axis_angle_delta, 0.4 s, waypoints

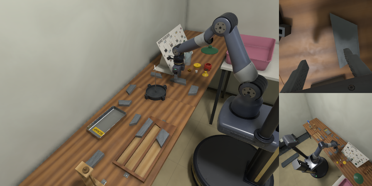R 529 -84 76, -1 1 -100, 9 -100 -1, 70. Base. Camera 97 928 866, 48 -60 -64, -82 -56 -10

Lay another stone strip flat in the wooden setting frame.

position: 1.4 -5.1 -2.9; rotation: -0.01 -0.04 -1.00 5.1
base: 0.0 0.0 0.0
